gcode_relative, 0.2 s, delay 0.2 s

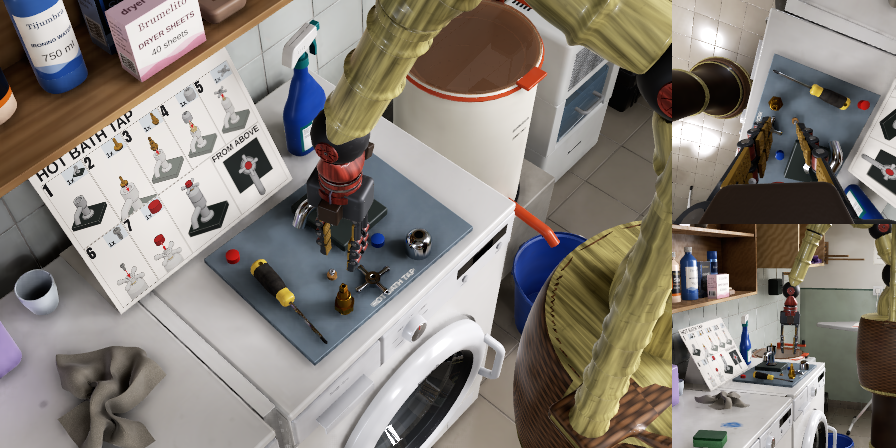R 457 257 148, 3 3 -100, 83 56 4, 40. Camera -269 647 1296, 54 -28 -79, -52 -85 -5

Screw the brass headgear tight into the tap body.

G91 G1 X-6.6 Y4.0 Z-10.3 A-0.5 B0.6 C6.3 S40.0
